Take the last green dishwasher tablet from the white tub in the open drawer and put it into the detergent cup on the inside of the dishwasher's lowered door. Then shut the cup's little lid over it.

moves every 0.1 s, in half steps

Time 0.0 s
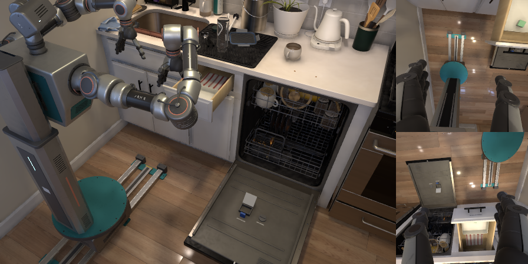C542 R471691535500600500413500549126t500425645i523574647m500574647r477574647e481670461 L411693612500600500587500451126t500576645i523426647m500426647r477426647e334647643

hold
R496512509500490500500t500506500i500494500m500494500r500494500 L493500487
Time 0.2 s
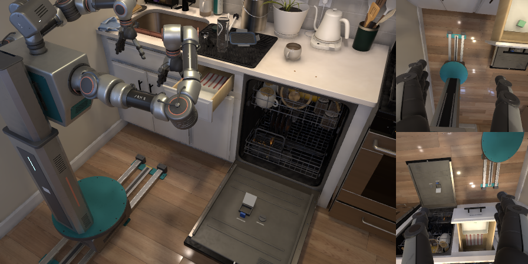C542 R471692535500600500412500548126t500425645i523573647m500573647r477573647e481670461 L410693612500600500587500451126t500576645i523426647m500426647r477426647e334647643

R489534523500476500500t500511500i500489500m500489500r500489500 L482500467
R483554535500466500500t500511500i500489500m500489500r500489500 L473500453
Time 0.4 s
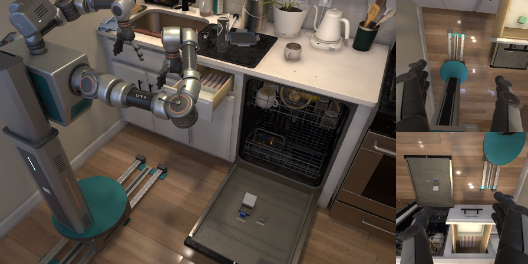C542 R470696538500600500407500538115t500432646i523565647m500565647r477565647e482669461 L408693607500600500587500451126t500576645i523426647m500426647r477426647e334646643

R480568546500464500500t500509499i500490499m500490499r500490499 L469500448
R477574551500464500500t500507499i500489499m500489499r500489499 L472500451
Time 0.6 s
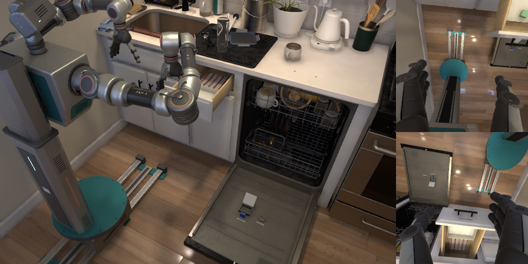C542 R467704543500600499403500525104t500437645i523559647m500559647r477559647e483666464 L405693601500600500587500451126t500576645i523426647m500426647r477426647e334646643

R475574551502462500500t500506500i500489500m500489500r500489500 L476500460
R478568546502462501500t500506500i500488500m500488500r500488500 L483500473
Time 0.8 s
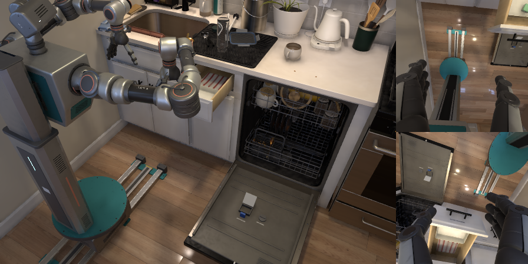C542 R465712549500600499401501510094t500440645i523553647m500553647r477553647e484662468 L402693598500600500587500451126t500576645i523426647m500426647r477426647e334645643

R481562541502464501500t500507500i500487500m500487500r500487500
R483552535502464501500t500508500i500488500m500488500r500488500
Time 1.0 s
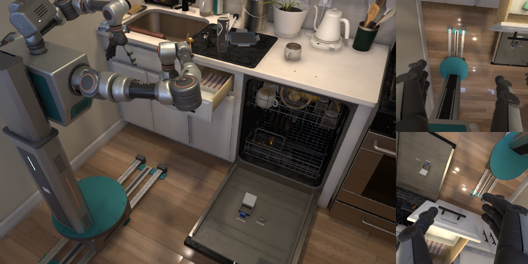C542 R463719553500600499400500497083t500444645i523545646m500545646r477545646e486658473 L402692597500600500587500451126t500576645i523426647m500426647r477426647e334645643

R486542530502464500500t500509500i500488500m500488500r500488500
R492526520502446500500t500510499i500495500m500495500r500495500e507494521
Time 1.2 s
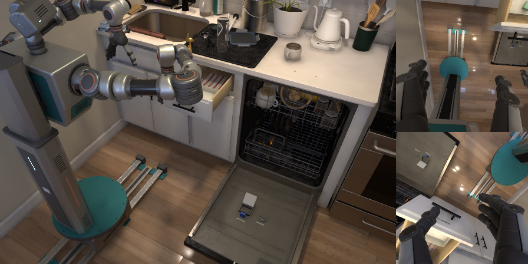C542 R461723556501600499402500481072t500448645i523538647m500538647r477538647e487655477 L402693597500600500587500451126t500576645i523426647m500426647r477426647e334645643

R498510509502418501500t500510500i500495500m500495500r500495500e502504508
R500502500500402502500t500511500i500495500m500495500r500495500e501508498
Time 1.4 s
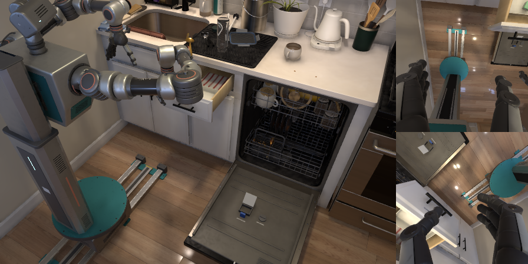C542 R461724557500600500414500449065t500454645i523537647m500537647r477537647e487655478 L402692597500600500587500451126t500576645i523426647m500426647r477426647e334645643

R500498498500398500500t500511500i500496500m500496500r500496500
R500500500500396500500t500502500i500499500m500499500r500499500
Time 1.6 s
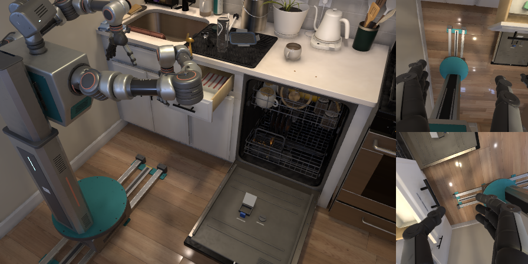C542 R461724556500600500440500420057t500460645i523534647m500534647r477534647e487656478 L402693597500600500587500451126t500576645i523426647m500426647r477426647e334645643

R500500500502396500500t500507499i500495499m500495499r500495499
R500500500502396500500t500502500i500499500m500499500r500499500
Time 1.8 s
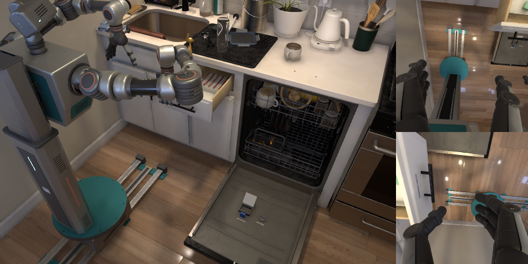C542 R461724556500600500476500403053t500461645i523532646m500532646r477532646e487656478 L402693597500600500587500451126t500576645i523426647m500426647r477426647e334645643

R500500500500396500500t500505500
R500500500500396500500t500508499i500497500m500497500r500497500e500504502
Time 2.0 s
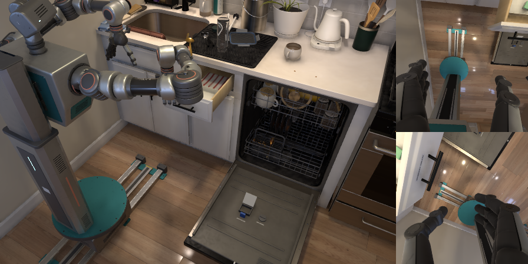C542 R461724556500600500516500401051t500463645i523532646m500532646r477532646e487655478 L402693597500600500587500451126t500576645i523426647m500426647r477426647e334645643

R500500500500396500500t500516497i500492499m500492499r500492499
R500500500500396500500t500503500i500499500m500499500r500499500
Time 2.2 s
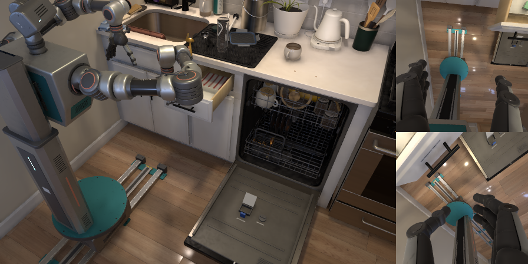C542 R461724556500600500553500415039t500471644i523528646m500528646r477528646e487656478 L402693597500600500587500451126t500576645i523426647m500426647r477426647e334645643

R500500500500396500500t500497500i500503500m500503500r500503500
R500500500500424500500
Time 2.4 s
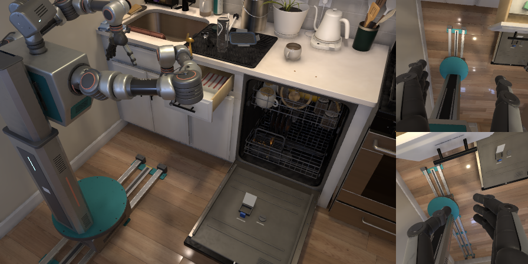C542 R461724556500600500580500440044t500469644i523530646m500531646r477531646e487656478 L402693597500600500587500451126t500576645i523426647m500426647r477426647e334645643

R500500500500466500500t500495501
hold
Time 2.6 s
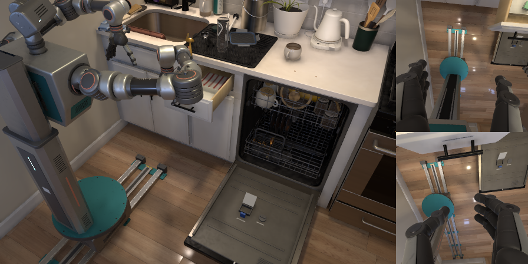C542 R461724556500600500585500447048t500466645i523532646m500532646r477532646e487655478 L402693597500600500587500451126t500576645i523426647m500426647r477426647e334645643

hold
hold
B504500500
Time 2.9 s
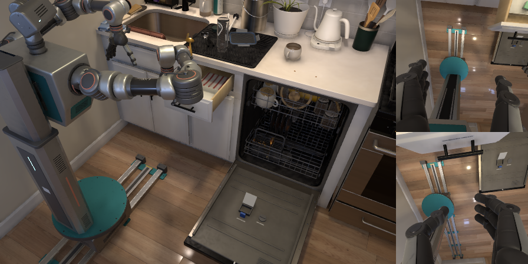C542 R461724556500600500584500447050t500465645i523532646m500532646r477532646e487655478 L402693597500600500587500451126t500576645i523426647m500426647r477426647e334645643

B513500500
B526500500
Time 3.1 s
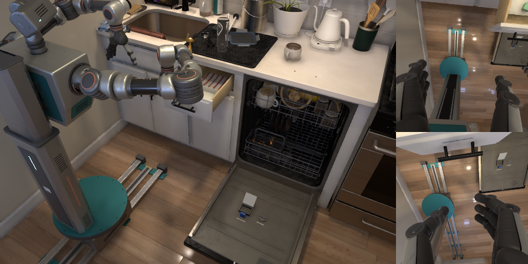C542 R462723558500600500584500446050t500465645i523532646m500532646r477532646e488655480 L403692598500600500587500451126t500576645i523426647m500426647r477426647e335645645

B539500500
B550500500
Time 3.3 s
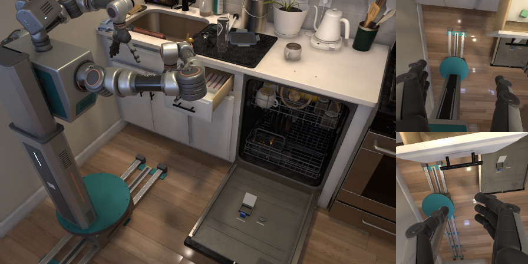C542 R466723565500600500584500446050t500465645i523532646m500532646r477532646e492656487 L407692605500600500587500451126t500576645i523426647m500426647r477426647e339645652

B557500500
B561500500
